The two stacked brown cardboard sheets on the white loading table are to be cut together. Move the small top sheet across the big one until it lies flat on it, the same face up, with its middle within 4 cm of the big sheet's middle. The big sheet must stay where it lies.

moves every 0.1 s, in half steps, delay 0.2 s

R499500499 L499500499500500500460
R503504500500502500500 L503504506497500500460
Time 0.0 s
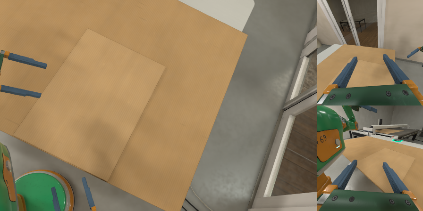C567 R474734274465524591594507534080e458745194 L454695339593536497496504400080e395716368

R511510503497506500500 L510510516492500503460
R525522508493512501500 L528526531483498506460
R542534514489518500500 L548546545475496508463
R555544518486522500500 L564564547470492513500
R561548518486526500500 L574574537473490516500
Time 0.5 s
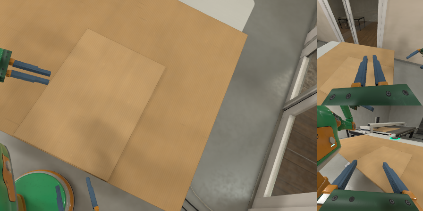C567 R479739275473528592596509526080e459745194 L461700345592539493496492400000e399724367

R562548517486528500500 L575580521477490517500
R561546516484528499500 L574584506482490518500
R559546514483526500500 L572586490486490520500
R559546514483526500500 L568588480489492520500
R561546516486528500500 L565588472492494520500
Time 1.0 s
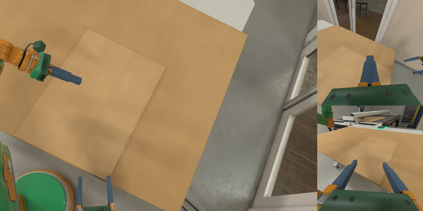C567 R498752281495542591599512500080e462746198 L483723349584553489507470405000e402731365

R561546516486528500500 L562586463494494520500e549504499
R561546516483528500500 L559586455497496520500
R562544514483528500500 L557586449500496520500
R561542513484528499500 L551586443501498518500
R558542513486528500500 L548584438504500518500
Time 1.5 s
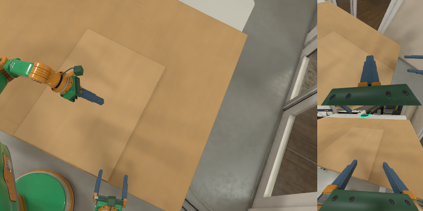C567 R514765286515554583596512475080e466747204 L500747339573568491517469407000e416734363

R558544513484528499500 L544584436507500518500
R559544514484528499500 L542582435508500517500
R559544514484526499500 L540582435511502517500
R558544513484526499500 L538582434513504516500
R557544511486526500500 L538580436514506514500
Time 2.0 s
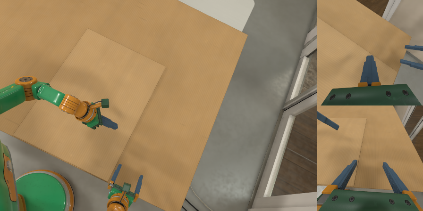C567 R530777291533564569588507452080e471747215 L512769322560580496521479405000e434741349

R555544513486528500500 L537576438518508513500
R551542511486524500500 L534568443518508510500e548490438
R540536508487520499500 L528554455517508506500e542478452
R527528504492516497500 L521538470514506503500e533478465
R516518504496510499500 L513522482511504500500e521484473
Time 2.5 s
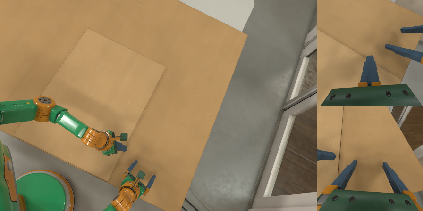C567 R543787293544572555577502436080e475745230 L521787309551586505517495402000e447740333

R507506501 L506510492506504500500
R500502500499502499500
R497500500499502499500
hold
hold
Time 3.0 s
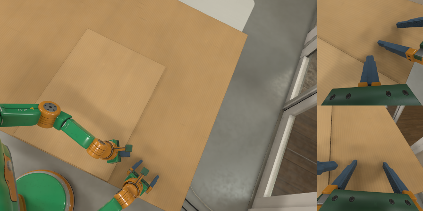C567 R546790294547572551574500432080e476743234 L523790306551586508515500401000e450738329

hold
R496498499
R494496497 L496500499
hold
hold
hold
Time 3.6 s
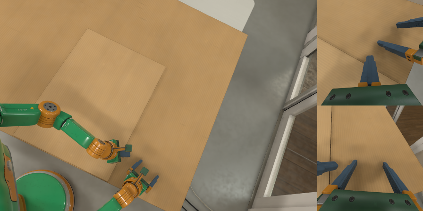C567 R546790294547573551574500432080e476744233 L523790306551586508515500401000e450739329

L497500500
R497500500 L497504500
R497502500 L497508500e503496500
R497506500 L497510500e504494501
R496508499 L497510500e503496500
R496508499 L497508500e501498499
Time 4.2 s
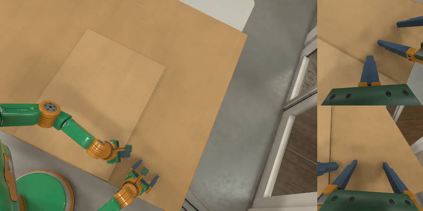C567 R546790294547572551574500432080e476744233 L523792306551586508515500401000e450738330

R496508499 L496508501
R494508500 L496508501
R494508500 L497508500
R497508500 L496508499
R497498500 L497500500
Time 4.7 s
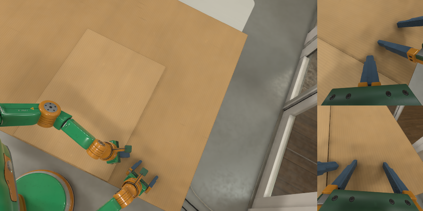C567 R546793294547572551574500432080e475744234 L523794306551586508515500401000e450738329

hold
hold
hold
hold
hold
R496500499
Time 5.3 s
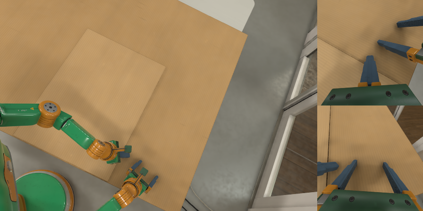C567 R546793294547572551574500432080e476744234 L523794306551586508515500401000e450738330

R496502499
R497506500
R497508500
hold
L500500500
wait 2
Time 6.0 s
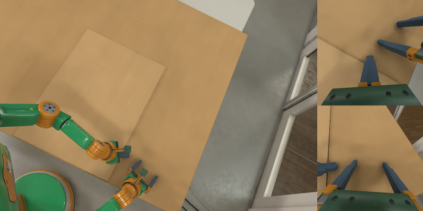C567 R546793294547572551573500432080e476744234 L523794306551586508515500401000e450738329

hold
L500502503
L499506501
L499510501
L499500501
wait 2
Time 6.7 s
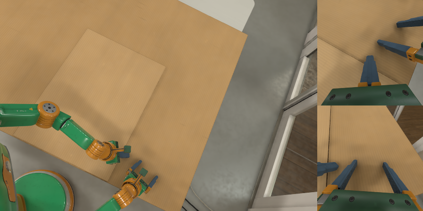C567 R546793294547572551573500432079e476744235 L523794306551586508515500401000e450738329

hold
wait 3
L494502508500498500500
L487502521500496500500
L476502538499494501500
L466504554499492501500
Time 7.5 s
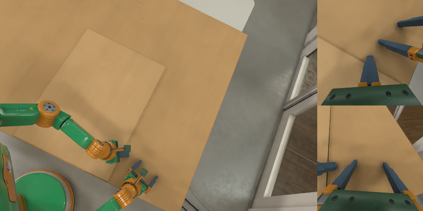C567 R546793294547572551573500432080e476744235 L521794309551586509517500401000e449739331

L459504561500492503500
L458504562500490506500
L458504562499490504500
L458504562500490503500
L456504564501490504500
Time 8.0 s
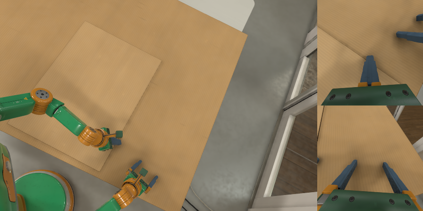C567 R546793294547572551574500432080e476744235 L512794323549587511523499403000e440740344

L456504564500490506500
L456502564500490506500
L458504562499490504500
L460504559500490503500
L463502554501492504500
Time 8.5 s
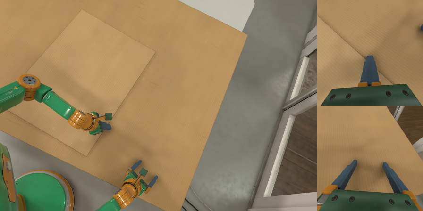C567 R546793294547572551574500432080e476744234 L501794339545588514531499405000e429738355

L473502541501494504500
L483504525501496504500
L492502511
hold
L500502503
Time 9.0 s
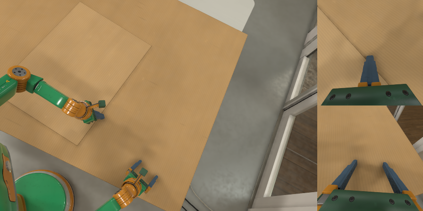C567 R545793294547572551574500432080e476744235 L495794347543589516535500406000e423736359

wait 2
L500502503
L500502511501498499500
L499502524500494497500
L497502545501490496500
L496500561503486497500
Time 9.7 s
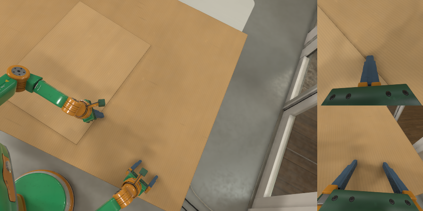C567 R545793294547572551574500432080e476744235 L494794350543589517537500407000e422736360

L494500568504484496500
L493500569506484494500
L492500568506486494500
L493500569504486496500
L493500569504484496500
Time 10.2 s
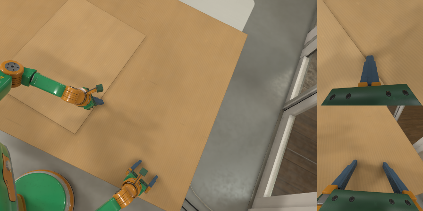C567 R545793294547572551574500432080e476744235 L493794369544586525550500413000e418734363

L494500568503484494500
L492500568506484494500
L492500568506484494500
L492500568504484496500
L492502568504486496500
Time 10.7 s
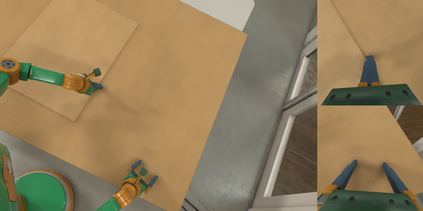C567 R545793294547572551574500432080e476744235 L491794385544584533561500421000e415732364

L490502566504486496500
L492502568504484496500
L493502569504484496500
L492502568507484496500
L492502565507486496500
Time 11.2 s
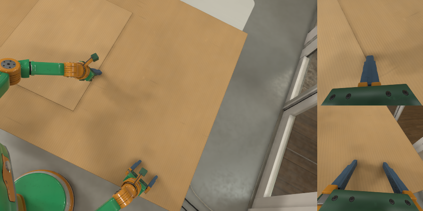C567 R545793294547572551574500432080e476744235 L489794403542581541571499430000e418732363

L496500558506488497500
L497500542504490499500
L499500527
L499500513503496500500
hold
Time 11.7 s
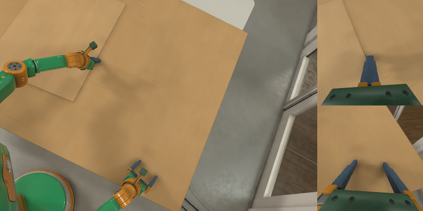C567 R545793294547572551574500432080e476744234 L487794417539579548578499437000e423732361

R500508497
hold
hold
R500494497 L504486496
R499474496 L506466494500500500540
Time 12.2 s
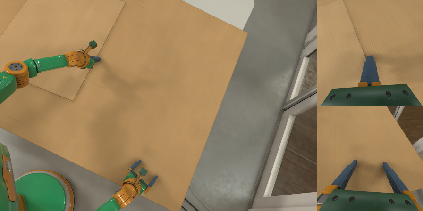C567 R545793294547572551574500432080e476744234 L487794417539578549578500438000e423732361

R492440492 L503438486500500500540
R479414484 L496414476501500499540
R465406479 L486404463501500499540
R458410475 L477408455500500500536
R458428475 L475428458
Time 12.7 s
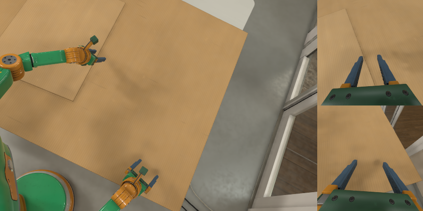C567 R540775291547573550574499432080e476744227 L487775412539578549578500438075e416726366

R462448476 L476448462
R472468483 L483468472499500499500
R480480489 L487482482
L492492489
R496498496
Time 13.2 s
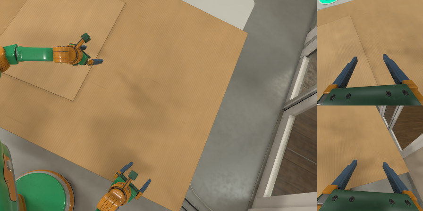C567 R532764287547572551574499432080e476743219 L482764404539578549578500438080e408720368

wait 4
L499498496
hold
R499500496
L500498497
hold
hold
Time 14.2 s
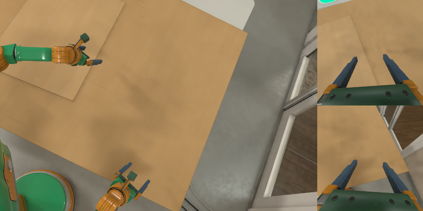C567 R532764286546573551574500433080e476743219 L482764404539578549578500438080e408720368

hold
hold
hold
hold
hold
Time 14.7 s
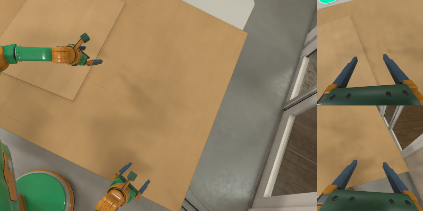C567 R532764286546573551574500433080e476743219 L482764404539578549578500438080e408720368

hold
hold
hold
hold
hold
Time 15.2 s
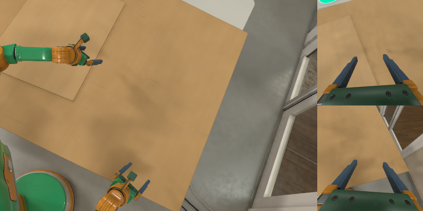C567 R532764286546573551574500433080e476743219 L482764404539578549578500438080e408720368

done
